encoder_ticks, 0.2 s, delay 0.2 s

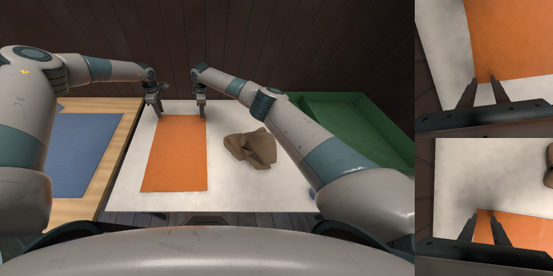R joints 74 0 -79 51 69 -87 -42, 736 32 41, 3 0 -100, -100 -3 -3, 40. L joints 94 29 -123 69 -75 62 -55, 734 282 40, 1 0 -100, -100 -1 -1, 40. Torso joints 703. Base. Head 0 54. Camera 130 1 638, 58 0 -82, 0 -100 0
2886,2044,1154,2624,2830,1057,1569,40,3121,2381,643,2830,1199,2753,1427,40,703,0,0,2048,2047,2668

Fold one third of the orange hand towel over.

2869,2027,1155,2577,2829,1070,1553,40,3093,2375,648,2805,1202,2744,1413,40,703,0,0,2048,2047,2668
